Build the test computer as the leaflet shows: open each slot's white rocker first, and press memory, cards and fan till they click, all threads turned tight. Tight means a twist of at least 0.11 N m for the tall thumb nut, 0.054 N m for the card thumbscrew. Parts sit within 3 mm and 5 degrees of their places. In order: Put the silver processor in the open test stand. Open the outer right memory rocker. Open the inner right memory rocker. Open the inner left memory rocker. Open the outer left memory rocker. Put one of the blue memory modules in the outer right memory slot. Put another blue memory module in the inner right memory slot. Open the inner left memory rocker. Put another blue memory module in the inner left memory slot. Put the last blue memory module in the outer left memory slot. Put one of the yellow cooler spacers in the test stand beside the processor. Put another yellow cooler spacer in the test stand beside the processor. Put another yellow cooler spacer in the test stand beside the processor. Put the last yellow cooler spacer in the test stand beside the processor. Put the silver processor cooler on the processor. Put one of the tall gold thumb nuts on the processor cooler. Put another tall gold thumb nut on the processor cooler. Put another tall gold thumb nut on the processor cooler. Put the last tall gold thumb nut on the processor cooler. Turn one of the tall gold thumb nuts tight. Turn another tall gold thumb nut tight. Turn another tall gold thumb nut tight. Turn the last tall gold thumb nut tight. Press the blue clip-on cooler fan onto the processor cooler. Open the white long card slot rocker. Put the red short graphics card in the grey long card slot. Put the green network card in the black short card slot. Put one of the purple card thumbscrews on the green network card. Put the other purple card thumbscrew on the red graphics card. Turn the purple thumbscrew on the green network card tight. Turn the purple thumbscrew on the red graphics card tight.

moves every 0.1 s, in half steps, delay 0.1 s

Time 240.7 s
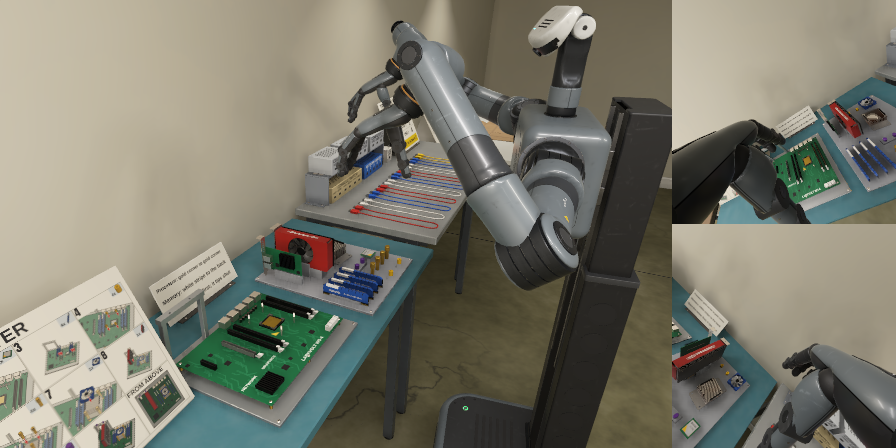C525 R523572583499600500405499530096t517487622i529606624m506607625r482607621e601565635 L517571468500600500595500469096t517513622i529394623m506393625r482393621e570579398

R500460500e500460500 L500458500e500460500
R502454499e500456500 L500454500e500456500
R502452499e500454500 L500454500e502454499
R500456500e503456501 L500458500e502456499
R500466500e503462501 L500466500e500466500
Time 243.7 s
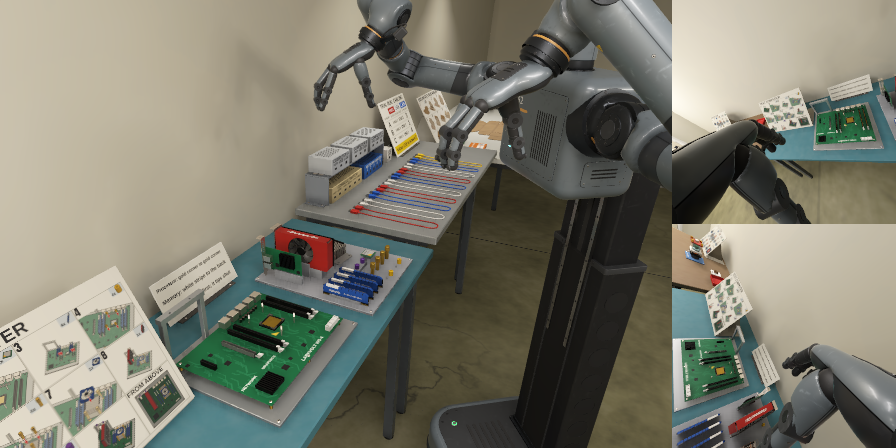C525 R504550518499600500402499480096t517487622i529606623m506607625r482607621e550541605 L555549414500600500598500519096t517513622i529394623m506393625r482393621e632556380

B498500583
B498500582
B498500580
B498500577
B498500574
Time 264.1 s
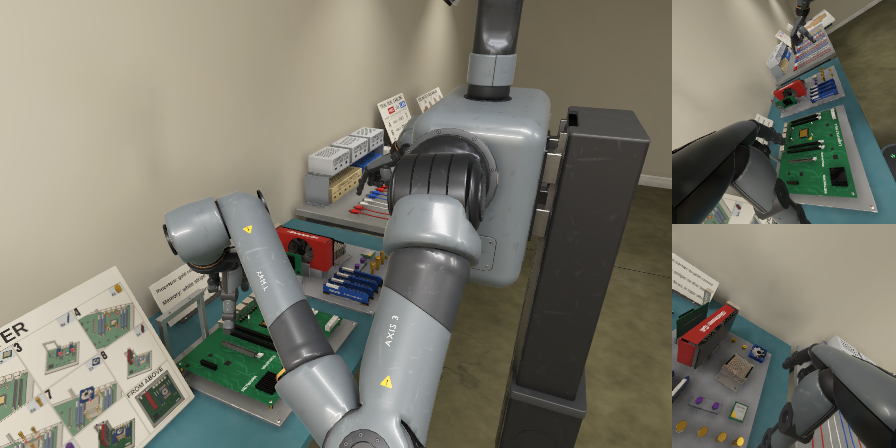C525 R528622560500600500424500565071t517487622i529605624m506544575r487540567e623598503 L455615416500600501505501400071t517513622i529395624m506456575r487460567e508601331

R488562508t500507502i499488502 L492550520t500493502i499512502
R483586511t500512502i499484501 L486570527t500488502i498516501
R481598511t500514501i499487500 L482582531t500486501i499513500
R480600510500502500500i499489500 L483586533498498501500i499511500
R482594509t500505499i499488500 L485580529t500495499i499512500e502522526
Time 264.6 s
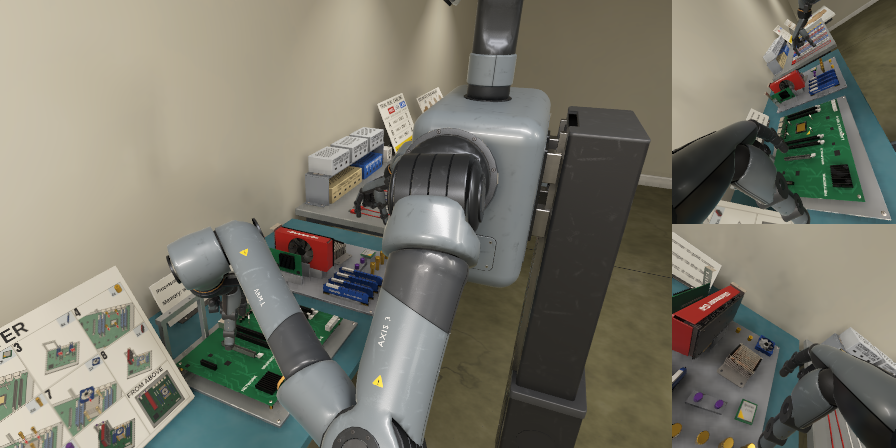C525 R524642563501600500424500565049t517501625i527588625m506544575r487540567e620602501 L452632422501600500505500400049t517499625i527412625m506456575r487460567e508603333

R487576506t500504499i499488500 L487566524501500502500t500496499i499512500
R491554504t500509500i499488500 L491550518t500491500i499512500
R496530502t500511500i500495500 L495526509t500489500i499512500
Rt500509500i500496500 L501508502t500491500i499512500
Rt500508500 Lt500492500i499513500
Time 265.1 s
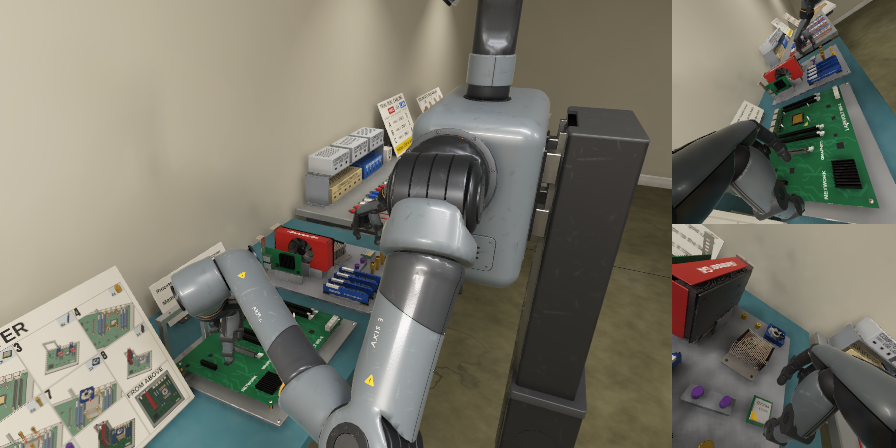C525 R521657564501600500424500565030t517512624i526573625m506544575r487540567e615607499 L449645427500600500505500400028t517488624i526430625m506456575r487460567e508607339

Rt500508500 Lt500491500i499511500
Rt500508499i499489498m500500499r500500499 Lt500490500i500506500
Rt500501500i500499500m500499500r500500499 Lt500488500i500504500
Rt500503500i500499500m500500501 Lt500488500
Rt499500500i501505501m500500501r500500501 Lt500488500
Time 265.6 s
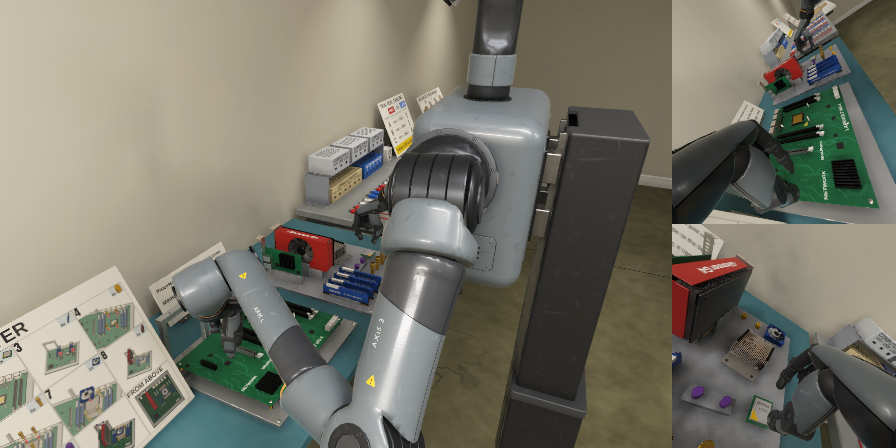C525 R521657564500600500424500565018t517521624i525567624m506543575r487540566e615607499 L450645427500600500505500400008t517474624i524443625m506456575r487460567e508607338

Rr500500501 Lt501489497i499511496m500500499r500500499
R500502500 Lt500498499i500500499m500500501r500499500
R502516499i500501500 Lt499499500i500498500r500500501
R504530498498500501500 Lt499500501m500500501r500500501
R504532498
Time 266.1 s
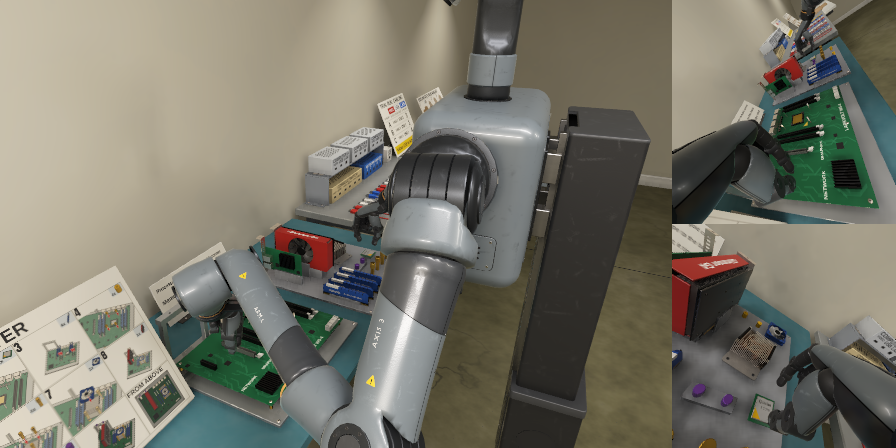C525 R521660564500600500424500565019t516521624i526571625m506544575r487540567e615607499 L450645427500600500505500400000t517465623i524445624m506456575r487460567e508607338

R503530496
R501528497
R500524500
R500514500
hold
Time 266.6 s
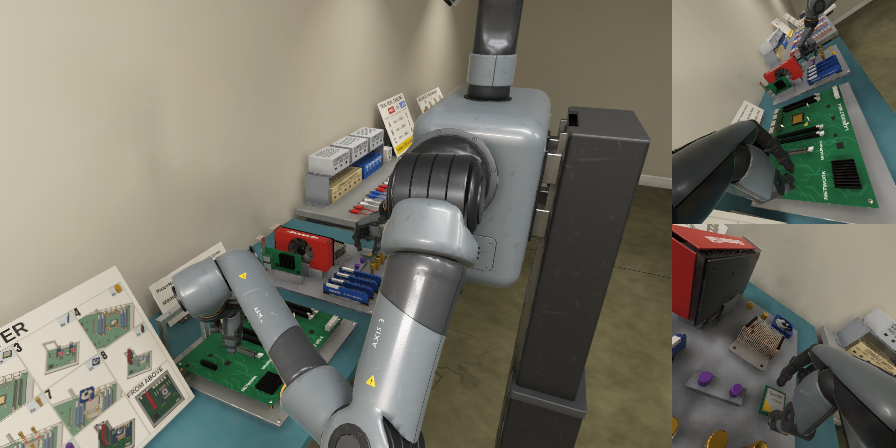C525 R522667563500600499424500565020t516521624i526571625m506544575r487540567e613608497 L450645427500600500505500400000t517463623i524444625m506456575r487460567e508607338

R502502499500502500500
Rt501500500
R500500500
Ri500497500
Ri500495500
